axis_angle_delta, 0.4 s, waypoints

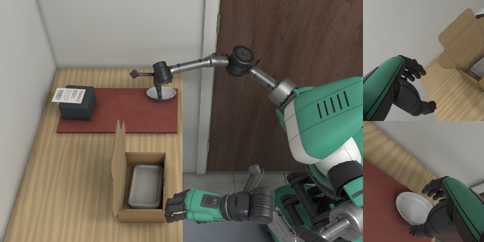R 644 -491 868, -1 -3 -100, -27 -96 4, 75, tips 15 3 124, 21 92 126, 4 94 125, -13 92 121, -26 85 110. L 741 199 1103, 33 -19 -92, -79 48 -38, 60, tips 15 -9 124, 21 -84 126, 4 -85 125, -12 -85 122, -28 -86 109. Base. Camera 896 686 2024, -19 -64 -75, -96 28 0

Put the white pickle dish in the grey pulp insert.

right position: 0.0 0.0 -1.5; rotation: 0.40 0.92 0.00 3.5; gripper: 5.1; thumb: 0.0 0.7 0.0; index: 0.0 -0.3 0.0; middle: 0.1 -0.6 0.0; ring: 0.0 -0.8 0.0; little: -0.1 0.1 -0.1
left position: 0.0 0.0 0.0; rotation: 0.20 0.35 -0.92 0.1; gripper: 6.0; thumb: 0.0 0.0 0.0; index: 0.0 0.1 0.0; middle: 0.0 0.0 0.0; ring: 0.0 0.0 0.0
base: 0.0 0.0 0.0
